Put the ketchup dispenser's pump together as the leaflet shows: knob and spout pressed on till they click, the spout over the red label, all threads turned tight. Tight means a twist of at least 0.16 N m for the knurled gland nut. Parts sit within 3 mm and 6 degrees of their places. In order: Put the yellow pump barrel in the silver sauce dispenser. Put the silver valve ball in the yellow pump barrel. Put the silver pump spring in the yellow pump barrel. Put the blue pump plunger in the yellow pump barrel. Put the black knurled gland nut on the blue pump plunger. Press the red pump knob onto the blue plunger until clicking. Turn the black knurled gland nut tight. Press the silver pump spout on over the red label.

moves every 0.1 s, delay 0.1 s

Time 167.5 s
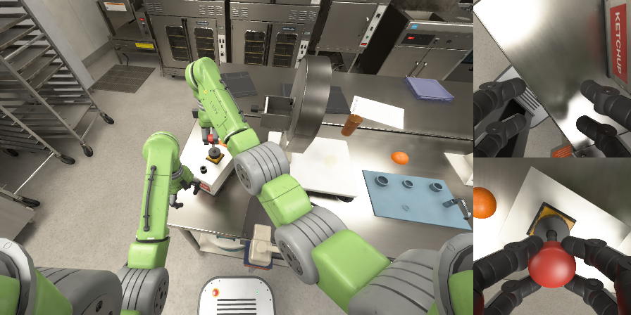C553 R478630375500600500502500400014t520486646i518515645m482517646r482483645e516584309 L456650325500600500567500574046t518531647i518470646m482469647r482531647e453615253 E500553

hold
hold
hold
hold
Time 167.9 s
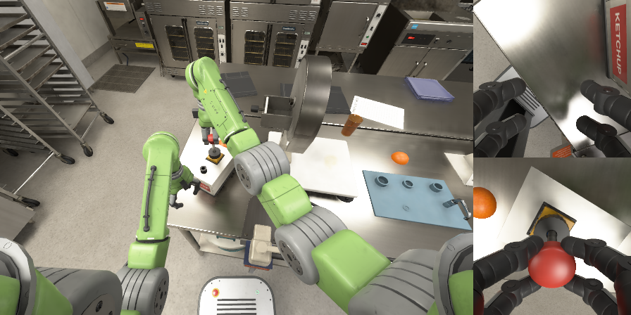C553 R478630375500600500502500400013t520486645i518515645m482517645r482483645e516584309 L456650325500600500567500574046t518531647i518470646m482469647r482531647e454615253 E500553

hold
hold
R502498498
hold
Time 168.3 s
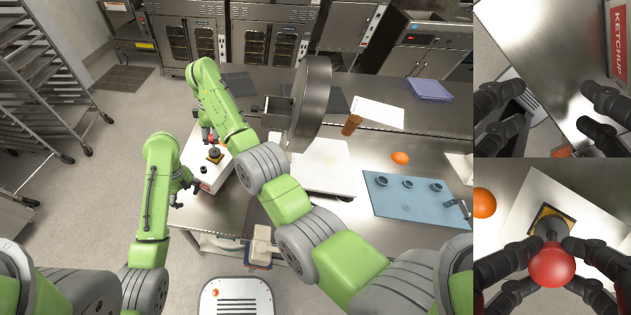C553 R478630375500600500502500400013t520486645i518515645m482517645r482483645e516584309 L456650325500600500567500574046t518531647i518470646m482469647r482531647e454615253 E500553

R501500498
R501504498
R501507498
R502510499
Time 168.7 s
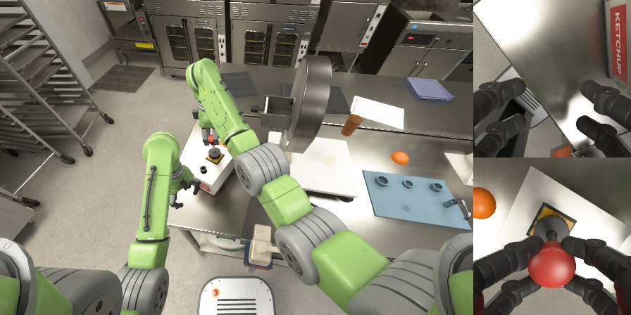C553 R479632375500600500502500400013t520486645i518515645m482517645r482483645e516585309 L456650325500600500567500574046t518531647i518470646m482469647r482531647e454615253 E500553

R502511499
R501509498
R501504498
R501501498
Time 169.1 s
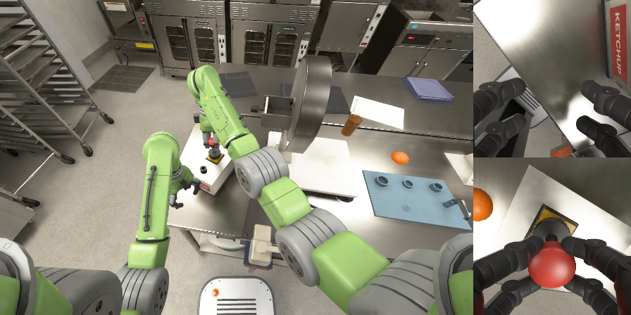C553 R479636375500600500502500400013t520486645i518515645m482517645r482483645e516588309 L456650325500600500567500574046t518531647i518470646m482469647r482531647e454615253 E500553

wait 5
R501500499
hold
hold
Rt499520490i500469484m500470484r500531485 L500499505
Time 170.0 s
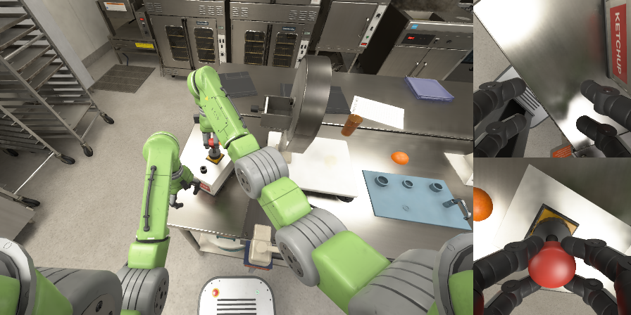C553 R478636375500600500502500400013t520486645i518515645m482517645r482483645e516588309 L456650325500600500567500574046t518531647i518470646m482469647r482531647e453615253 E500553

Rt499509496i500485494m500486494r500515494 L498498513500498500500
Rt500499500i500500501m500500501r500500501 L495498523500496500500
Ri500501500m500501500r500499500 L491497531500495500500
Rt500499500i500501500m500502500r500499500 L482495532501493500500
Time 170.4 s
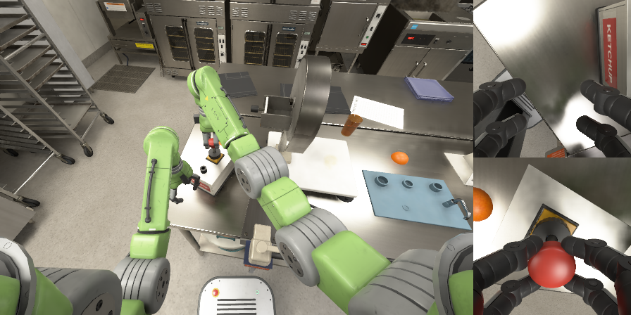C553 R478636375500600500502500400015t520485646i518516645m482517646r482482646e516588309 L455650331500600499565500576046t518531647i518470646m482469647r482531647e453614259 E500553

R502499499t500499499i500502499m500502499r500499499 L474494527501492501500
R501495498t500497500i500503500m500504500r500497500 L467494510501491501500
R501490498t499489500i500510500m500510500r500490500 L464494492501490500500
R503482495500498500500t498487501i500511501m500511501r500489501 L467495478501492500500
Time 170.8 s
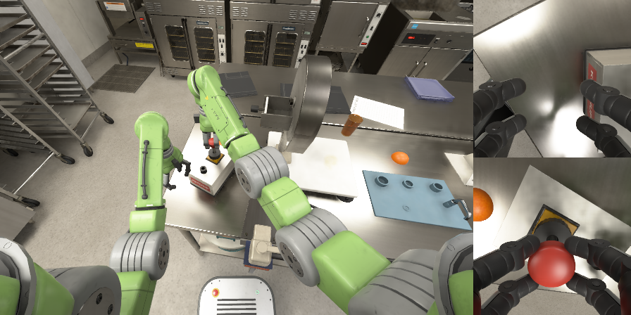C553 R479636375500600500502500400021t521482645i518519645m482520646r482479646e516587308 L444648341500600499556501583046t518531647i518470646m482469647r482531647e451611269 E500553

R508476491500495500500t498492501i500508501m500506501r500493501 L474495473501494501500
R516478483500490500500i500503501r500499501 L483497477500496501500
R524484477500484500500m500499500 L491498485
R532493471499478500500 L497499493
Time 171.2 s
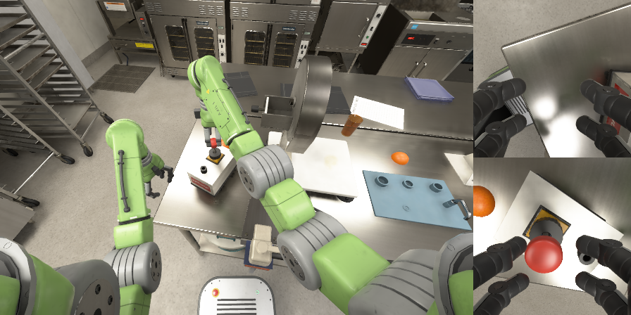C553 R482627372500600501510501400041t519471647i518529646m482529647r482470647e519584306 L432647333501600500547499588046t518531647i518470646m482469647r482531647e449611262 E500553

R537501466499474499500
R537510463499473499500
R536517463499473499500
R535524465499474499500e523522466 Le500499501
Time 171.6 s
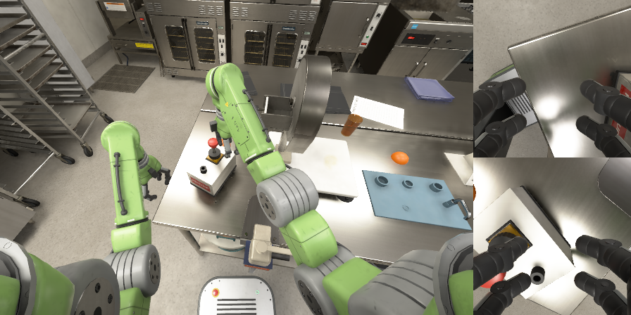C553 R496627358499600501545501411040t518472647i518528647m482528647r482472647e529588291 L431647331500600500547500588046t518531647i518470646m482469647r482531647e449611261 E500553

R533530467499475499500
R533533468498476499500
R533533468498476499500
R534531467499476499500
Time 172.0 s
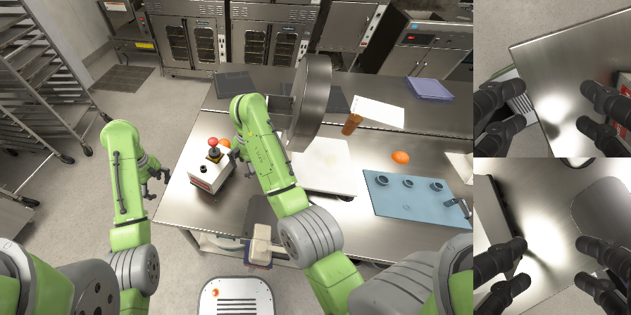C553 R510638344499600501575501434040t518472647i518528647m482528647r482472647e539598276 L431646331500600500547500588046t518531647i518470646m482469647r482531647e449610262 E500553

R534525465499475499500
R536518463499473499500 L500499499
R537511462499472499500
R535505464499474499500
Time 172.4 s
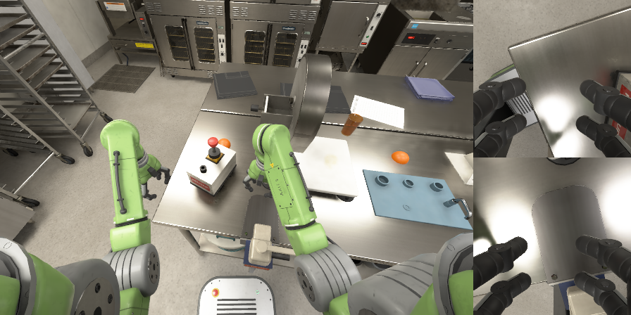C553 R525649330499600501594501467040t518472647i518528647m482528647r482472647e547609259 L430646331500600499547500588046t518531647i518470646m482469647r482531647e448610261 E500553

R530502469499478499500
R522501478499484499500
R514501486499490499500
R507501493499495499500
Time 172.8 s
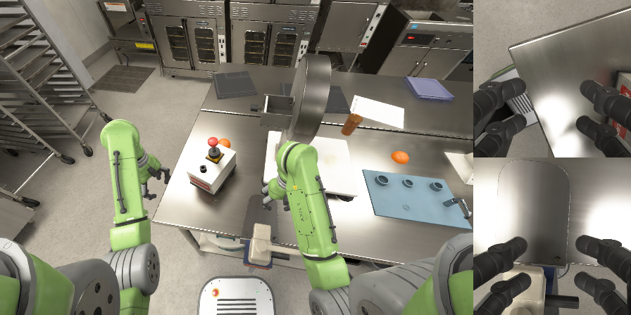C553 R538650317499600501600501499040t518472647i518528647m482528647r482472647e552611245 L430646332500600500547500588046t518531647i518470646m482469647r482531647e448610262 E500553

hold
hold
hold
hold
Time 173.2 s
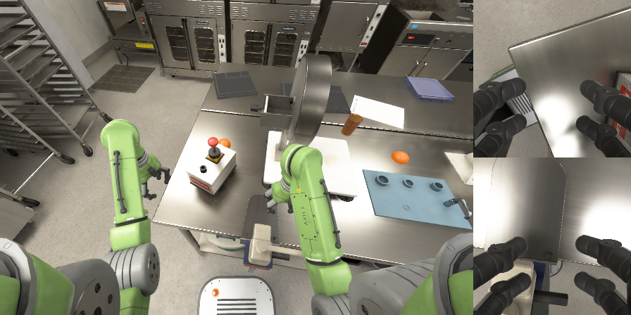C553 R540650316500600500600500503040t518472647i518528647m482528647r482472647e552611243 L430646332500600500547500588046t518531647i518470646m482469647r482531647e448610262 E500553

hold
R500500499 L500499498
hold
hold
L500499499
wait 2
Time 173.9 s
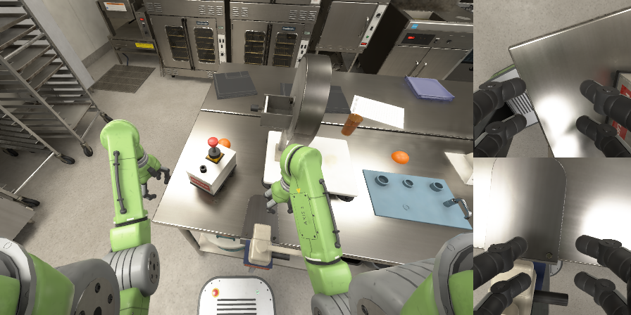C553 R539650316500600500600500503040t518472647i518528647m482528647r482472647e552611244 L430646331500600500547500588046t518531647i518470646m482469647r482531647e448610262 E500553

B500497499
B498490496
B496480492
R504500498 B495469487
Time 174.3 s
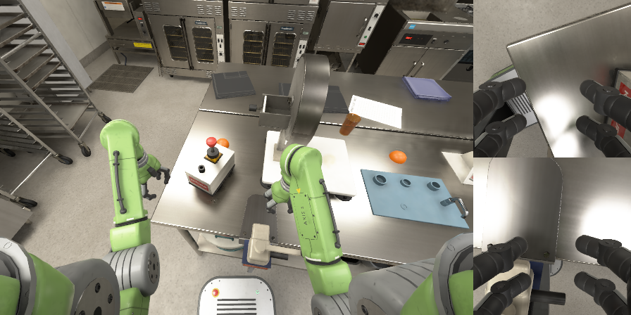C553 R540650315501600500600499503040t518472647i518528647m482528647r482472647e553611243 L431646331501600499547500588046t518531647i518470646m482469647r482531647e449610261 E500553

B493460483
B492452480
B491446478
B490443476
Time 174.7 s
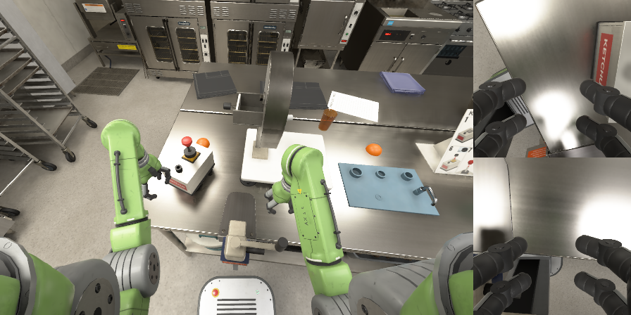C553 R540650316500600500600500503040t518472647i518528647m482528647r482472647e550611244 L431646331500600500547500588046t518531647i518470646m482469647r482531647e446610261 E500553

B489442476
B489442476
B490444477
B491449478
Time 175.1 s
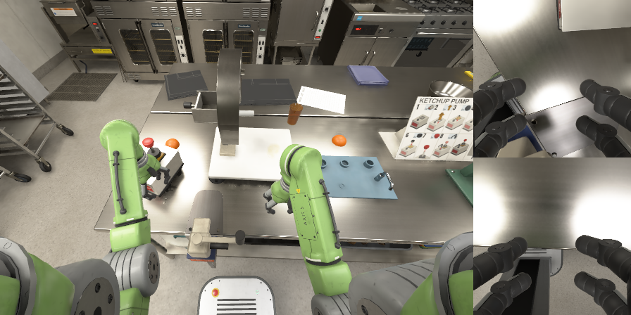C553 R539650315500600500600500503040t518472647i518528647m482528647r482472647e548611244 L430646331500600500547500588046t518531647i518470646m482469647r482531647e445610261 E500553

B492456481
B493464485
B495473489
B498483493
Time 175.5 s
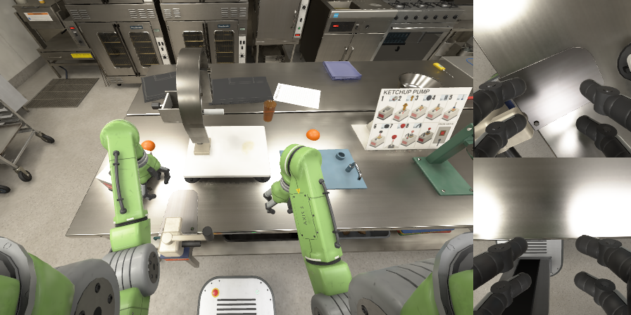C553 R538650316500600500600500503040t518472647i518528647m482528647r482472647e548611244 L429645332500600500547501588046t518531647i518470646m482469647r482531647e444610262 E499553

hold
hold
hold
hold
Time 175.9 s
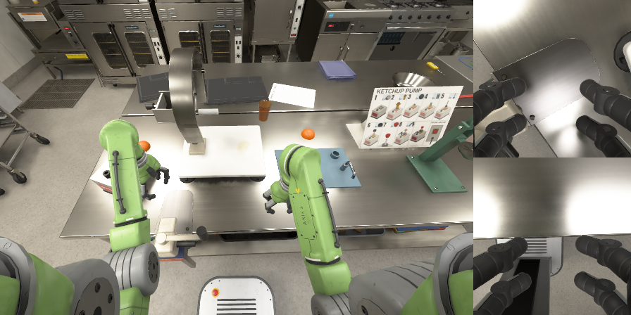C553 R539650316500600500600500503040t518472647i518528647m482528647r482472647e552611244 L430646331500600500547500588046t518531647i518470646m482469647r482531647e448610262 E499553

hold
hold
hold
hold
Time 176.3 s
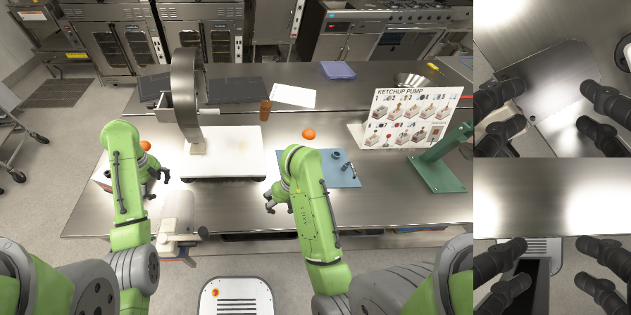C553 R539650316500600500600500503040t518472647i518528647m482528647r482472647e552611244 L430646331500600500547500588046t518531647i518470646m482469647r482531647e448610262 E500553

hold
hold
R502500504t500504500i500496500m500497500r500504500
R507500510t500505500i500495500m500495500r500506500
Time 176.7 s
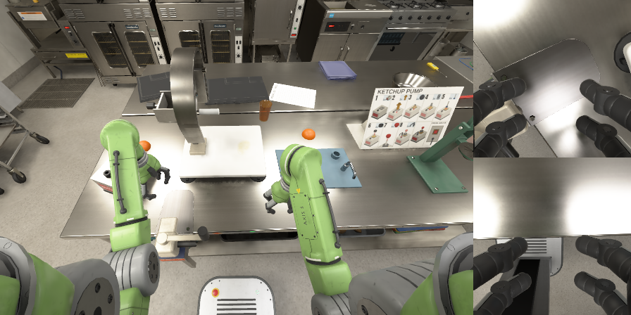C553 R540650316500600500600500503040t518472647i518528647m482528647r482472647e552611244 L430646332500600500547500588046t518531647i518470646m482469647r482531647e449610262 E500553

R514501519t500505500i500495500e498506519 Le500499500
R519501527t500503499i500496499m500496499r500505499
R523502536t500509497i500486496m500487496r500514496
R527502541t500502499i500497499m500497499r500504499
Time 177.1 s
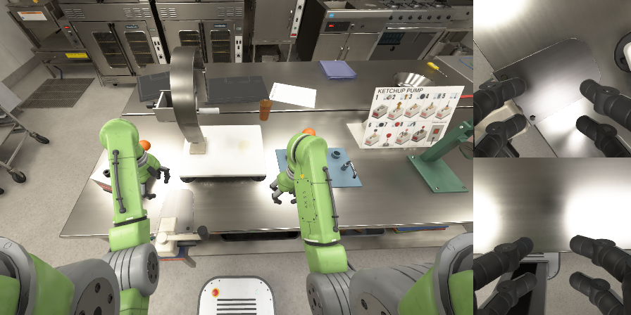C553 R546650326500600499600500503029t518478646i518522646m482523646r482479646e551611252 L430645332500600500547500588046t518531647i518470646m482469647r482531647e448609262 E500553

R530502542t500506499i500492498m500492498r500508498
R532502540t500496502i500506502m500505502r500493502
R535502537
R539502533e513492532
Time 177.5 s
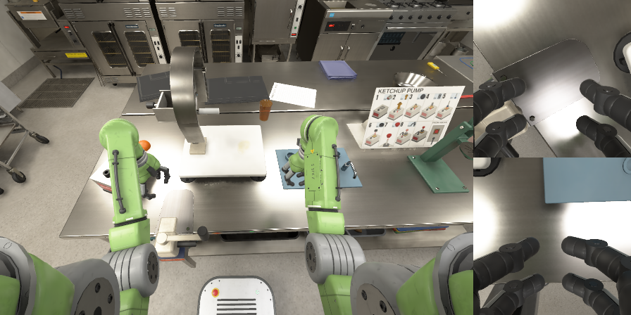C553 R559652344500600498600500503020t518481646i518517645m482518645r482483645e553610269 L430645331500600500547500588046t518531647i518470646m482469647r482531647e448609261 E500553

R543502529m500503501e515486527
R545503526e517486526
R546503525e519491527
R546503525e521493528
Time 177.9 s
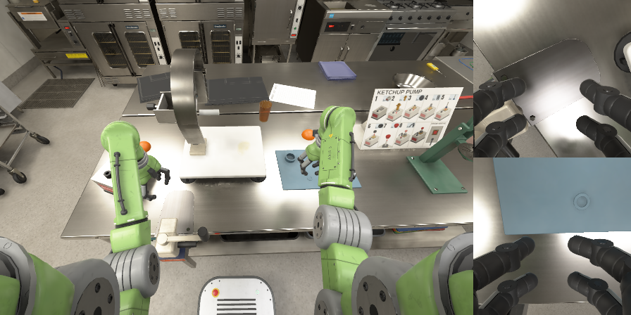C553 R578655358500600498600500503027t518478647i518522646m482522646r482479647e559606283 L430647331500600500547500588046t518531647i518470646m482469647r482531647e448610261 E500553

R547503522e523492526
R548502518
R549502513
R551502508
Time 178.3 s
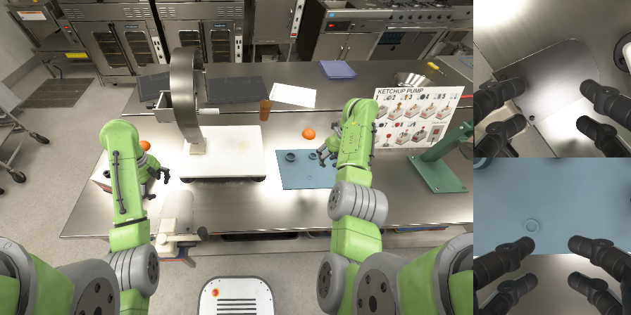C553 R598655367499600499600501503027t518478647i518522646m482522647r482478647e570601295 L430645331500600500547500588046t518531647i518470646m482469647r482531647e448609261 E500553

R552502503
R551502501
R545502501
R538502501
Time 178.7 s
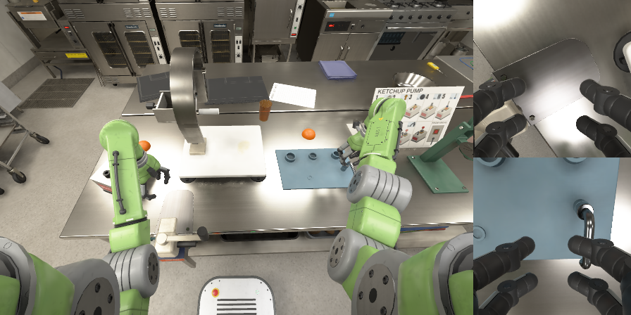C553 R620656369499600499600501503027t518478647i518522646m482522647r482478647e582595302 L430645331500600500547500588046t518531647i518470646m482469647r482531647e448609261 E500553

R527501500
R516500500
R506500499
hold
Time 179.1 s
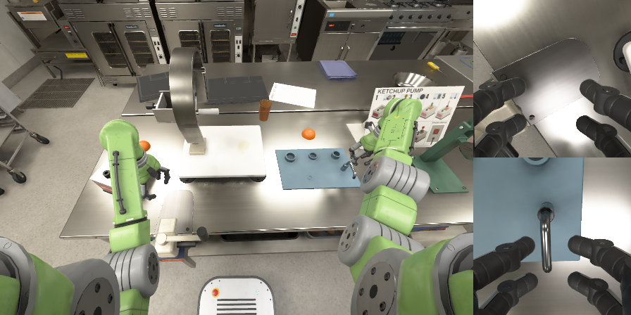C553 R631657370500600499600500503028t518478647i518522646m482522647r482478647e589591305 L430645331500600500547500588046t518531647i518470646m482469647r482531647e448609261 E500553

hold
hold
R499499499
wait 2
R498498500
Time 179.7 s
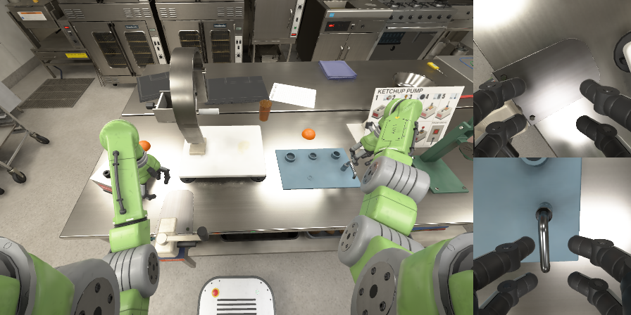C553 R631657370500600500600500503028t518478647i518522646m482522647r482478647e589591305 L430645331500600500547500588046t518531647i518470646m482469647r482531647e448609261 E500553

hold
hold
R499499498
hold
R498501499501500500500
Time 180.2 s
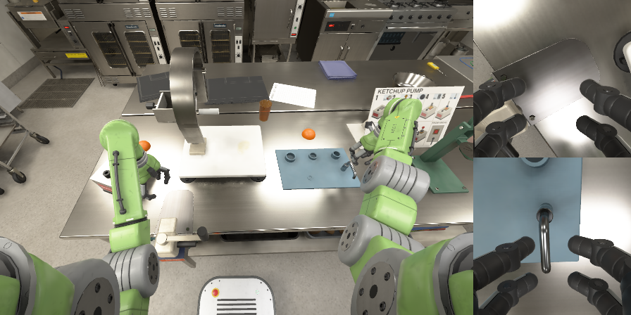C553 R631657370500600500600500503028t518478647i518522646m482522647r482478647e589591305 L430645331500600500547500588046t518531647i518470646m482469647r482531647e448609261 E500553

R496505501
R495510503502500500500
R494515504503500500500
R494519503
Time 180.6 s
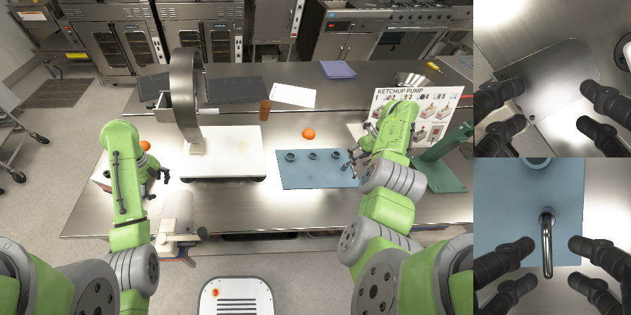C553 R630660371500600501600500503028t518478647i518522646m482522647r482478647e589593305 L430645331500600500547500588046t518531647i518470646m482469647r482531647e448609261 E500553

R497519501
R499518500
R499517499
R499514499
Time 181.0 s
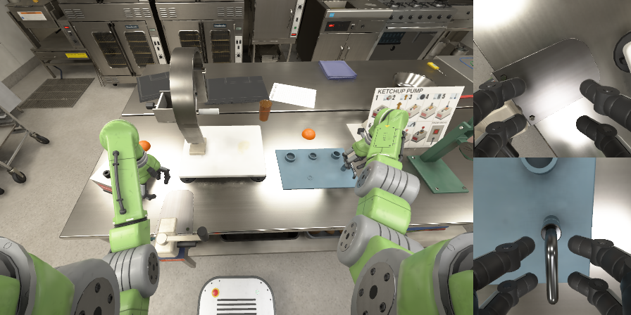C553 R629669372500600503600500503028t518478647i518522646m482522647r482478647e589597305 L430645331500600500547500588046t518531647i518470646m482469647r482531647e448609261 E500553

R499509499
R499504499
hold
hold
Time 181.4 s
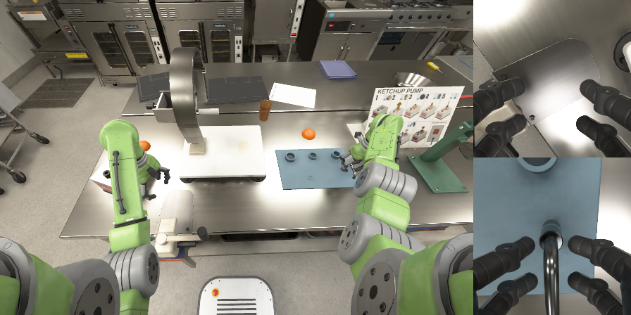C553 R629674372500600503600500503028t518478647i518522646m482522647r482478647e589598306 L430645331500600500547500588046t518531647i518470646m482469647r482531647e448609261 E500553

hold
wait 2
R498498498
hold
hold
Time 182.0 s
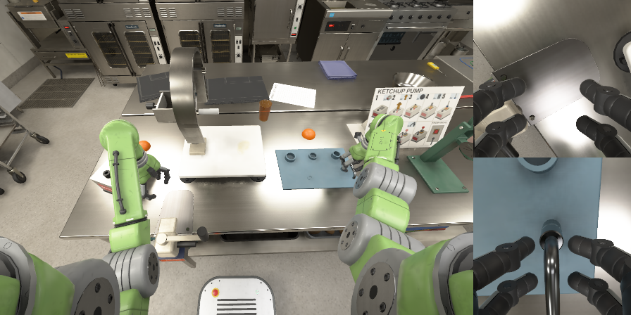C553 R629673372500600503600500503028t518478647i518522646m482522647r482478647e588599305 L430645331500600500547500588046t518531647i518470646m482469647r482531647e448609261 E500553

hold
Rt500505500i500496500m500495500r500505500
hold
Rt500505500i500495500m500495500r500505500
Rt500505500i500495500m500495500r500505500
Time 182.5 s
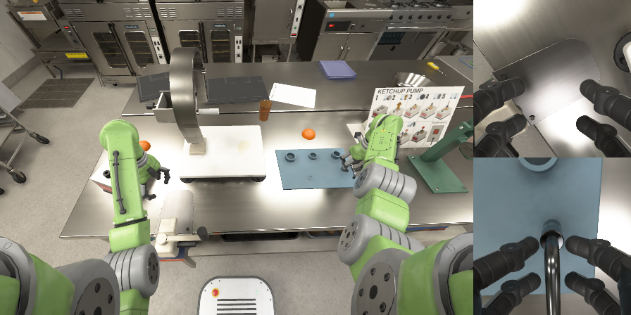C553 R629673372500600503600500503020t518482647i518519646m482518647r482482647e588599305 L430645331500600500547500588046t518531647i518470646m482469647r482531647e448609261 E500553

Rt500505500i500495500m500495500r500505500
Rt500505500i500495500m500495500r500505500
Rt500505500i500495500m500495500r500505500
Rt500503500i500495500m500495500r500505500
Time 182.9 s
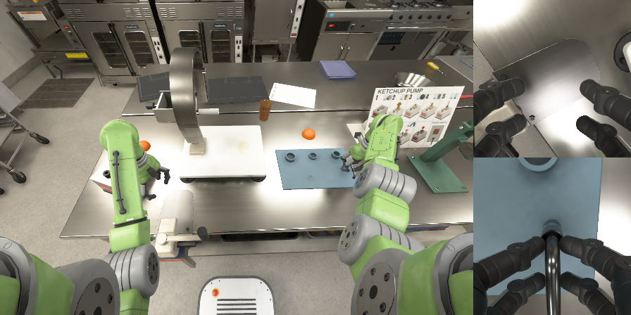C553 R629673372500600503600500503010t518488647i518514647m482513647r482487647e588599305 L430645331500600500547500588046t518531647i518470646m482469647r482531647e448609261 E500553

Rt500500499i500500499m500495500r500505500
Ri500500499m500495500r500505500
Rt500500499m500495500r500505500
Rt500506499i500492498m500495498r500505498
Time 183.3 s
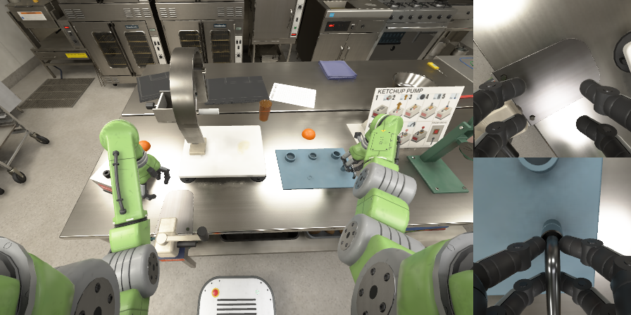C553 R629673372500600503600500503011t518487646i518514646m482508647r482493647e588599305 L430645331500600500547500588046t518531647i518470646m482469647r482531647e448609261 E500553

Rt500510496i500486495m500490494r500510494
Rt500513494i500481492m500485491r500515491
R499497498 L499500499500499500500
R499494498t500512495 L499501499500498500500
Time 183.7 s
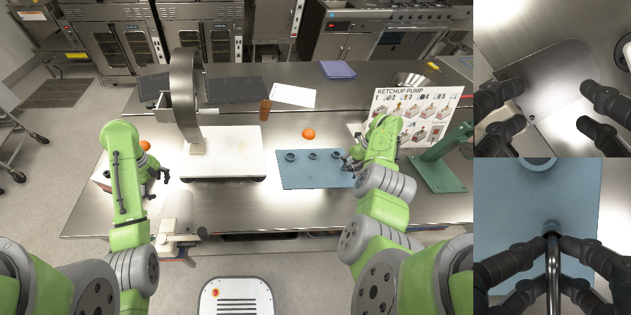C553 R629673372500600503600500503007t518489646i518513647m482506645r482495645e588599305 L430645331500600500547500588046t518531647i518470646m482469647r482531647e448609261 E500553

R499488498 L499502499500497500500
R498480498 L499502499501497500500
R493477496 L498502499501497500500
R485476495500502500500
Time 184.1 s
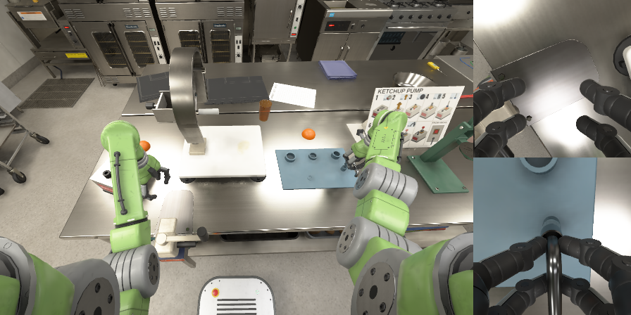C553 R628668372500600503600500503007t518490646i518512646m482506645r482495645e588598304 L430646331500600500543500590046t518531647i518470646m482469647r482531647e448610261 E500553

R475480493500504500500
R463484490499506501500 L499499499
R454487487499508501500
R449488486499509501500
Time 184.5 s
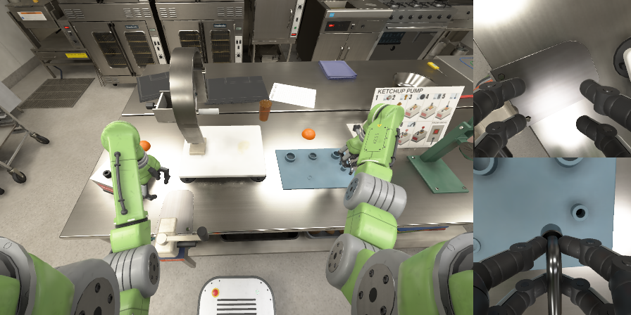C553 R616660369500600504600500496007t518490646i518512646m482506645r482495645e581600299 L430646331500600500542500591046t518531647i518470646m482469647r482531647e448610261 E500553

R446490485499509501500
R445491485499509501500
R446491485498509501500
R446490485498509501500
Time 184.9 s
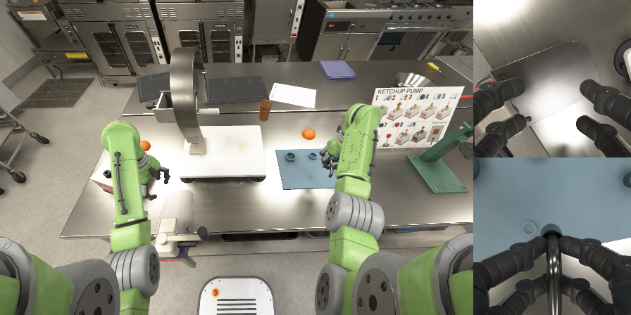C553 R593655363500600504598500483007t518490646i518512646m482506645r482495645e569606290 L430647331500600500542500591046t518531647i518470646m482469647r482531647e448610261 E500553

R446491485499509501500
R446491485499509501500
R446490485498509501500
R446490485498509501500
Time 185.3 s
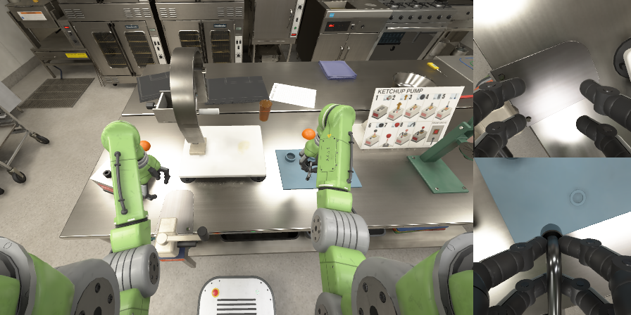C553 R570651356501600503595500470007t518490646i518512646m482506645r482495645e558608282 L430647331500600500542500591046t518531647i518470646m482469647r482531647e448610261 E500553

R446491485499509501500
R447491485499509501500
R446491485499510501500
R446490485499510501500
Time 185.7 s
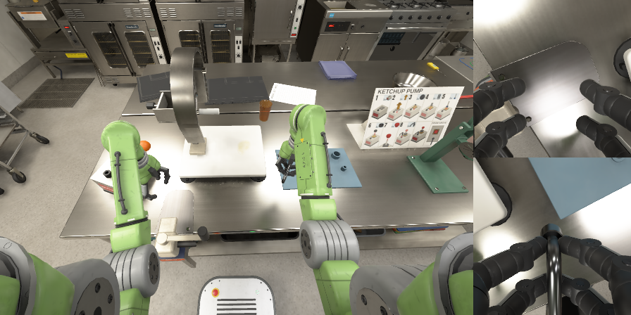C553 R547647350500600502590501457007t518490646i518512646m482506645r482495645e551608276 L430647332500600500542500591046t518531647i518470646m482469647r482531647e448610261 E500553

R446491485499509501500
R447490485499509501500
R447490485499509501500
R447490485499509501500
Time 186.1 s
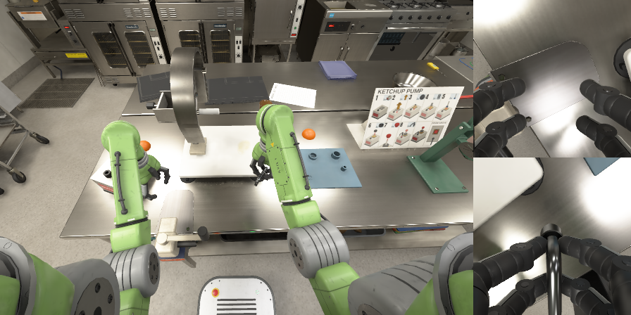C553 R523642344500600501583500444007t518490646i518512646m482506645r482495645e544607274 L430647332500600500542500591046t518531647i518470646m482469647r482531647e448610261 E500553

R447490485499509501500
R448490485499509501500
R451491486499508501500
R455491487500507500500
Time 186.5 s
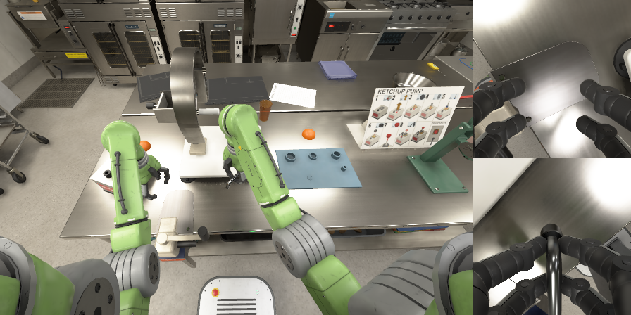C553 R500638338500600500575500433007t518490646i518512646m482506645r482495645e536604275 L430647332500600500542500591046t518531647i518470646m482469647r482531647e449610261 E500553

R464492489500506501500
R476495492500504501500
R487497495500503501500
hold
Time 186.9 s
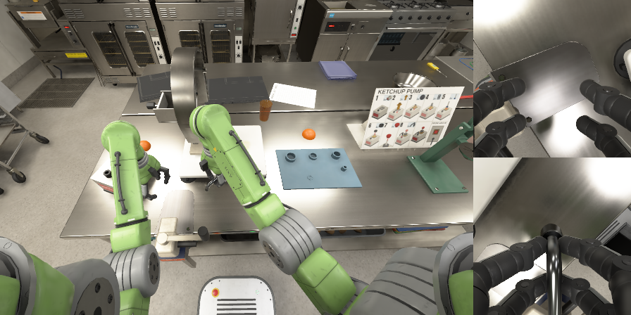C553 R486636334501600500569499428007t518490646i518512646m482506645r482495645e530601276 L430647332500600500542500591046t518531647i518470646m482469647r482531647e449610261 E500553

R501499499500500501500
hold
hold
hold
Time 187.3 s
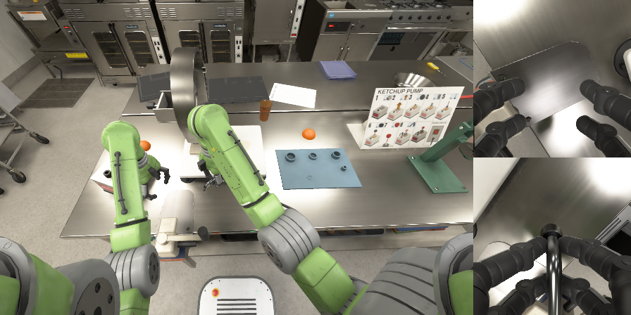C553 R485636334500600500569500427007t518490646i518512646m482506645r482495645e529601276 L430647332500600500542500591046t518531647i518470646m482469647r482531647e449610261 E500553

hold
R502500499
hold
R502499499
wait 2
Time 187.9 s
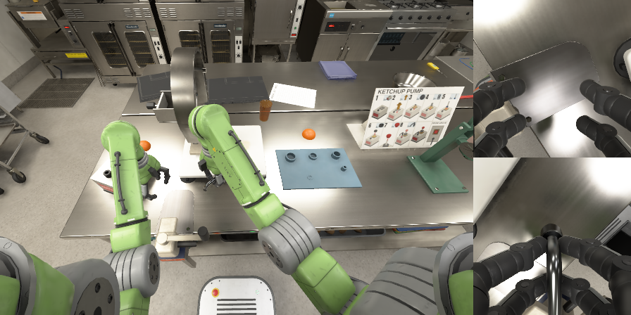C553 R486636334500600500569500427007t518490646i518512646m482506645r482495645e529601276 L430647332500600500542500591046t518531647i518470646m482469647r482531647e449610261 E500553

B500501501
B501505508
B502515521
B502526536
B502535549
